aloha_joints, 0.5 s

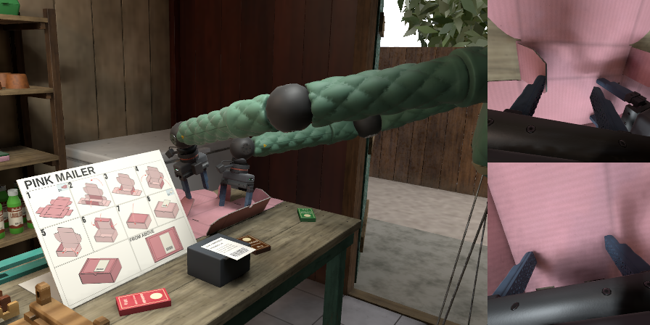R joints 65 -2 -80 53 -110 73 -33, 876 242 16, 1 20 -98, 100 -6 0, 99. L joints 77 37 -94 58 104 -71 3, 967 335 81, -4 -28 -96, -24 -93 28, 66. Torso joints 770. Base. Camera 24 1490 538, 53 -81 -23, -83 -55 2
[1.348, 0.644, -1.644, 1.016, 1.815, -1.243, 0.054, 0.60, 1.133, -0.037, -1.403, 0.933, -1.921, 1.278, -0.572, 0.90, 0.770, 0.000, 0.000, 0.000]

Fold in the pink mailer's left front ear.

[1.390, 0.741, -1.666, 1.152, 1.751, -1.295, -0.247, 0.57, 1.115, -0.046, -1.407, 0.903, -1.925, 1.253, -0.590, 0.91, 0.768, 0.000, 0.000, 0.000]
